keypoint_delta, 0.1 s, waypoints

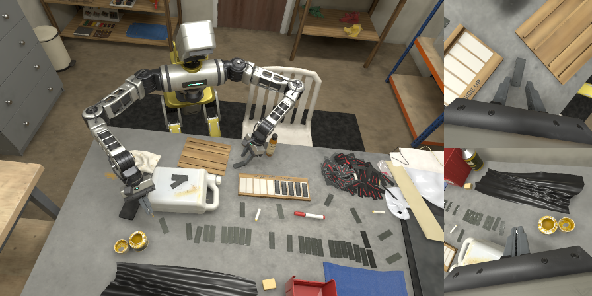R -227 951 400, 35 78 -51, -89 11 -45, 1. L 164 1093 741, -32 94 -13, -38 0 92, 33. Base. Camera 1848, 4 81 59, 100 -4 0

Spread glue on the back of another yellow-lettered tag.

R595496609523488505531493510 L500500500 B500500500
